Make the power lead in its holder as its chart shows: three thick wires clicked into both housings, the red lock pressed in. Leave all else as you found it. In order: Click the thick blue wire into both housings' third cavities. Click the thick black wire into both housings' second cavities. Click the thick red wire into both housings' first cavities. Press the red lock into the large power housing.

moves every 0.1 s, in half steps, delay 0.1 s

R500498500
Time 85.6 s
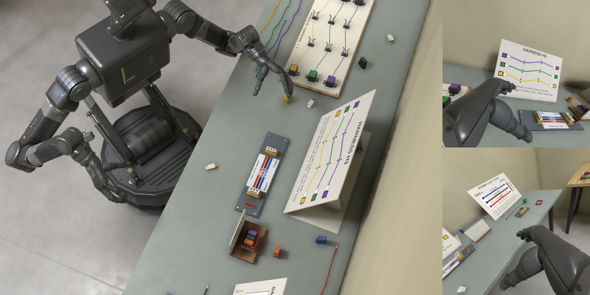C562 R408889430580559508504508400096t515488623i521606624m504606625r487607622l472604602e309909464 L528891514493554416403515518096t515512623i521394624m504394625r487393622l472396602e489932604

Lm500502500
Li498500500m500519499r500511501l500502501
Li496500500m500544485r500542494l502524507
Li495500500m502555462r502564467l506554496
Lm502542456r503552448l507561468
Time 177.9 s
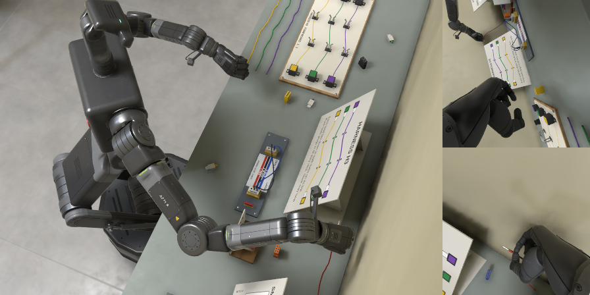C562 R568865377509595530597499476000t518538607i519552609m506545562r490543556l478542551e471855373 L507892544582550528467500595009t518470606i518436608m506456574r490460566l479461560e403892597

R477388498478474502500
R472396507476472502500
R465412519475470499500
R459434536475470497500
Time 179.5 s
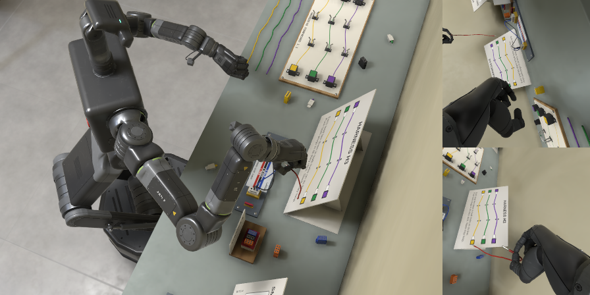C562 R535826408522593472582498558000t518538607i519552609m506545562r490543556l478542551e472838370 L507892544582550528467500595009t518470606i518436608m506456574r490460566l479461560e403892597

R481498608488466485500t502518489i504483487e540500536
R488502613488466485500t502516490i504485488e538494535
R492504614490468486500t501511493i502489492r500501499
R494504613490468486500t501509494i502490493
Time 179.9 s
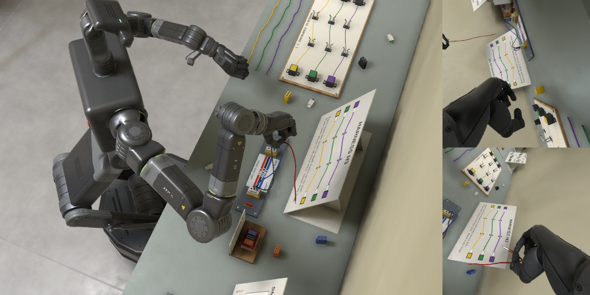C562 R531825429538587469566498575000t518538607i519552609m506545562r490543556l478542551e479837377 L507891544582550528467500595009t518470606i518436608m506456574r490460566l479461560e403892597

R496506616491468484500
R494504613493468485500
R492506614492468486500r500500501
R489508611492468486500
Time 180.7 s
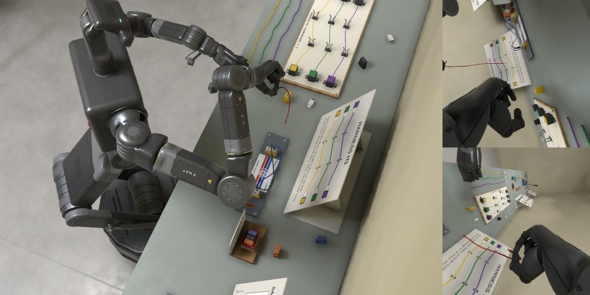C562 R529828479568572485522500598000t518538607i520551609m506545562r490544556l478542551e498840403 L507892544582550528467500595009t518470606i518436608m506456574r490460566l479461560e403892597

R476522604499468491500t501511494
R476522600501468492500t500510495
R475522591500470494500t501511494
R478518577500474494500t501513493i502488492
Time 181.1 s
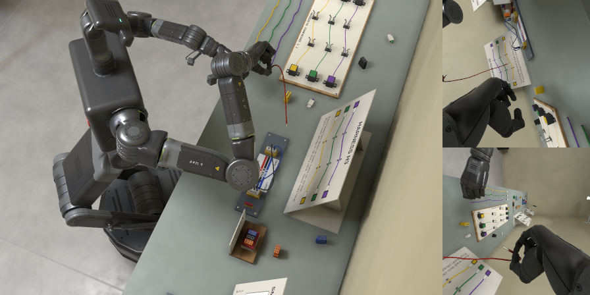C562 R525833502574567501499500600000t518538607i520552609m506545562r490544556l478542551e502844416 L507892544582550528467501595009t518470606i518436608m506456574r490460566l479461560e403892597

R483512558502480494500t500510495i501490494
R489506534501488496500t501510495
R495502513i502490493
hold
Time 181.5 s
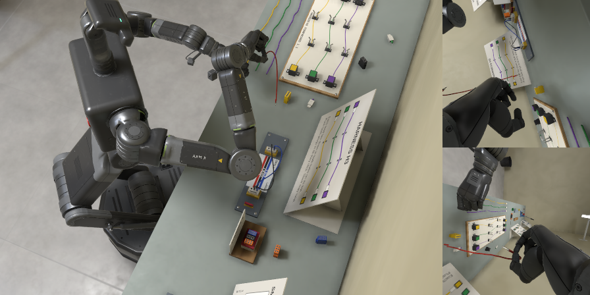C562 R522836515575565511485500599000t518538607i520552609m506545562r490544556l478542551e503846424 L507892544582550528467501595009t518470606i518436608m506456574r490460566l479461560e403892597

hold
hold
hold
R497498497
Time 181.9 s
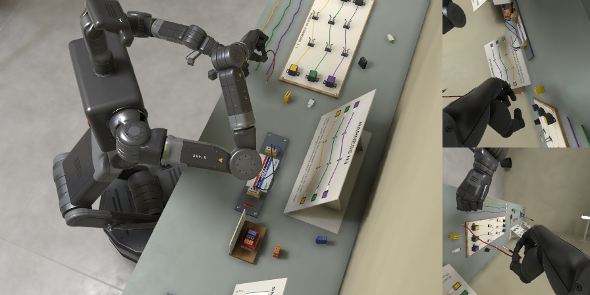C562 R522836516575565512484500599000t518538607i519552609m506545562r490544556l478542551e503846424 L507892544582550528467501595009t518470606i518436608m506456574r490460566l479461560e403892597

hold
hold
R499498497
hold
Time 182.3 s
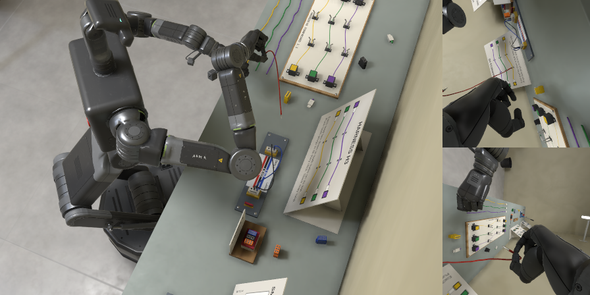C562 R521836515575565512484500599000t518538607i519552609m506545562r490544556l478542551e503846424 L507892544582550528467501595009t518470606i518436608m506456574r490460566l479461560e403892597

hold
hold
hold
hold
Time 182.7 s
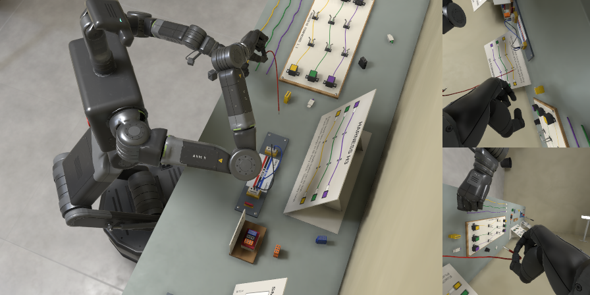C562 R522836515575565512484500599000t518538607i519552609m506545562r490544556l478542551e503846424 L507892544582550528467501595009t518470606i518436608m506456574r490460566l479461560e403892597

hold
hold
hold
B499500499
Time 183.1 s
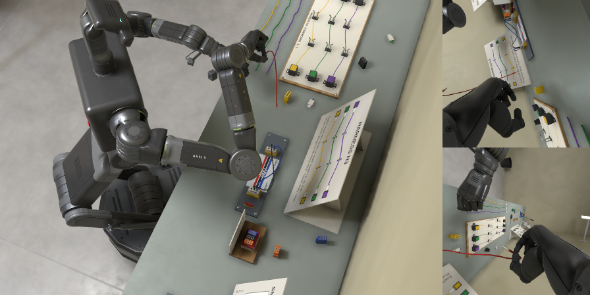C562 R522836515575565512484500599000t518538607i519552609m506545562r490544556l478542551e503846424 L507892544582550528467501595009t518470606i518436608m506456574r490460566l479461560e403892597

B496502490
B490505474
B484508457
B479511444
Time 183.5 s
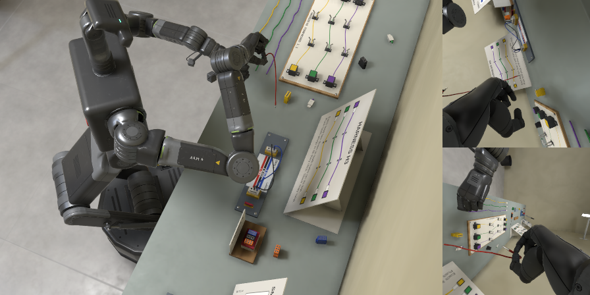C562 R521837511575565509488500599000t518538607i519552609m506545562r490544556l478542551e499846421 L508892541583551525471501596009t518470606i518436608m506456574r490460566l479461560e405892597

R492496499 B475513435
B474513431
B475513433
B478512441
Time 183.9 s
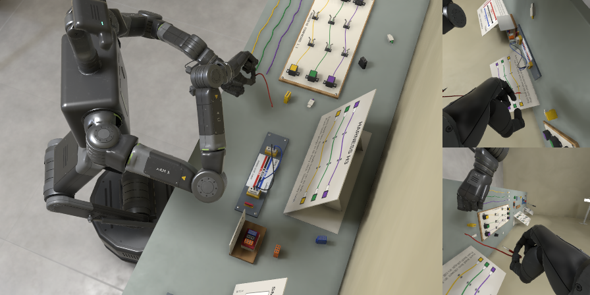C562 R511836491576565495506500600000t518538607i519552609m506545562r490544556l478542551e474846405 L503892522586550509489501599009t518470606i518436608m506456574r490460566l479461560e414892596

B482509453
B487506467
B494503485
hold
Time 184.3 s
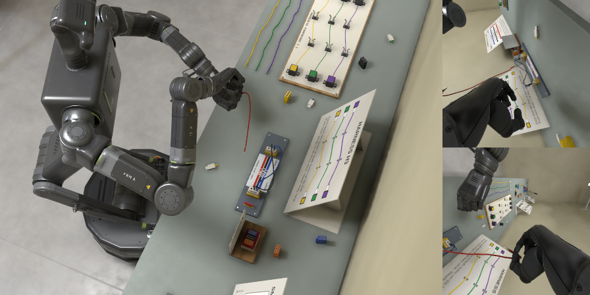C562 R501836476575564484521500598000t518538607i519552609m506545562r490544556l478542551e452846397 L498891508586550497503501600009t518470606i518436608m506456574r490460566l479461560e421892594

hold
hold
hold
hold
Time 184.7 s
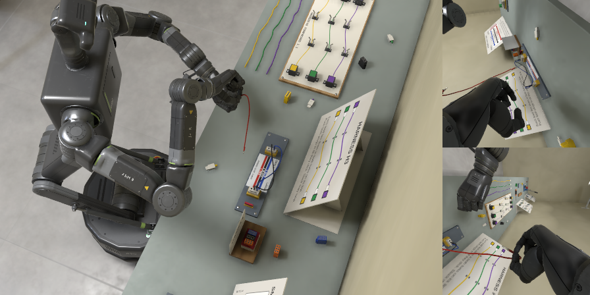C562 R502837475574565484521500598000t518538607i519552609m506545562r490544556l478542551e451846397 L499892508586550496504501600009t518470606i518436608m506456574r490460566l479461560e421892595

hold
hold
hold
hold
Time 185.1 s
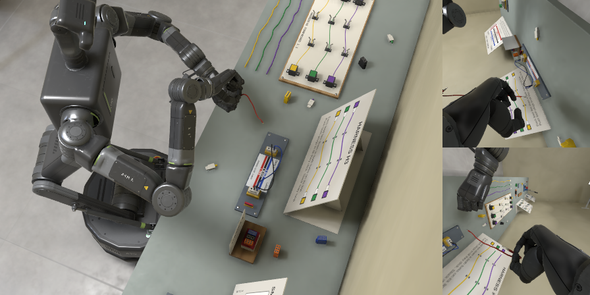C562 R502836475575565484521500598000t518538607i519552609m506545562r490544556l478542551e451846397 L499892508586550496504501600009t518470606i518436608m506456574r490460566l479461560e421892595

L486504480501500498500t500501500i500499500
L473508458500500494500t500502500
L463510444501500492500
L462510437501500492500
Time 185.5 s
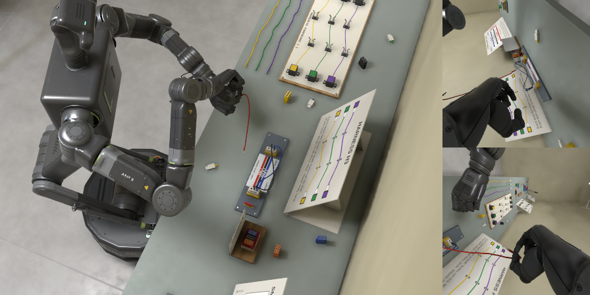C562 R502837476574565484521500598000t518538607i519552609m506545562r490544556l478542551e451846397 L496893504587549496504500600010t518471606i518435608m506456574r490460566l479461560e420895591

L466510430500500494500
L478510428500500494500
L491506431500500496500
L502500437
